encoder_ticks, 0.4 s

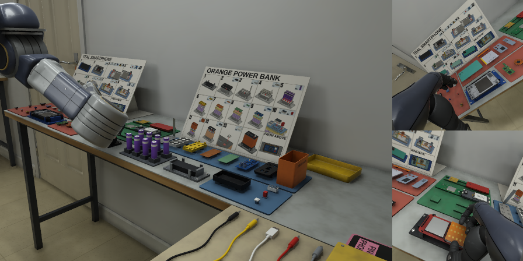R joints 79 64 -119 131 22 -51 79, 377 -115 25, 4 41 -91, 100 0 5, 23, tips 17 20 107, 17 72 108, 6 45 64, -10 42 58, -22 41 52. L joints -76 -66 146 125 93 -112 8, 268 392 236, 0 0 -100, -100 0 0, 96, tips 15 12 123, 21 -106 124, 4 -106 125, -13 -107 122, -28 -104 102. Torso joints 525. Base. Camera -256 -1059 385, 74 61 -29, 64 -76 3
2941,2774,695,3538,2296,1466,2944,23,17,20,107,17,72,108,6,45,64,-10,42,58,-22,41,52,1188,1292,3708,3471,3101,774,2143,96,15,12,123,21,-106,124,4,-106,125,-13,-107,122,-28,-104,102,525,0,0,2048

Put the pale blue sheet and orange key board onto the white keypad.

2942,2775,691,3538,2296,1466,2943,8,17,25,106,18,67,107,6,45,64,-10,42,58,-21,41,53,1188,1292,3708,3471,3101,774,2143,96,15,12,123,21,-106,124,4,-106,125,-13,-107,122,-28,-104,102,525,0,0,2048
